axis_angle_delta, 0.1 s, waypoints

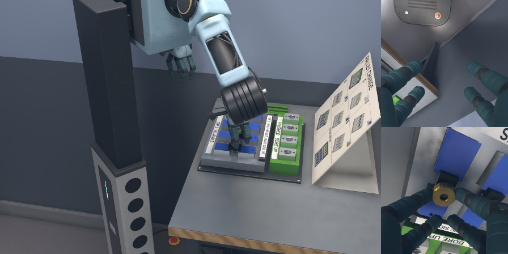R 221 -218 48, 13 -5 -99, 39 92 0, 22, tips 18 -20 131, 19 19 131, -19 11 128, -19 -10 128. L 242 181 104, 0 0 -100, -8 100 0, 52, tips 19 34 131, 19 -34 131, -19 -34 131, -19 34 131. Base. Camera -548 -1219 922, 42 72 -55, 85 -52 -3

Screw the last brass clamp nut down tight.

right position: -0.8 -0.9 0.0; rotation: 0.00 0.00 -1.00 36.0; gripper: 0.7; thumb: 0.0 0.6 -0.2; index: 0.0 -1.0 -0.3; middle: 0.0 0.0 0.0; ring: 0.0 0.0 0.0
left position: -0.1 0.0 0.0; rotation: 0.09 -0.18 -0.98 0.5; gripper: 5.2; index: 0.0 0.0 0.0; middle: 0.0 0.0 0.0; ring: 0.0 0.0 0.0
base: 0.0 0.0 0.0
